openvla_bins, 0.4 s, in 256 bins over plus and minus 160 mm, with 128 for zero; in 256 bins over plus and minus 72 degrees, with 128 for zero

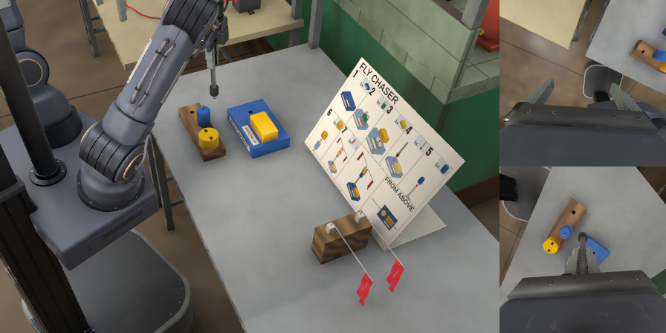R -103 -291 1484, -1 68 74, 41 -67 62, 13. L -400 -455 1533, -1 68 73, 69 53 -49, 110. Base. Camera 1109, 1 -68 -73

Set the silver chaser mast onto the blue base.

181 133 129 128 91 89 0 128 128 128 128 128 128 255 128 128 128
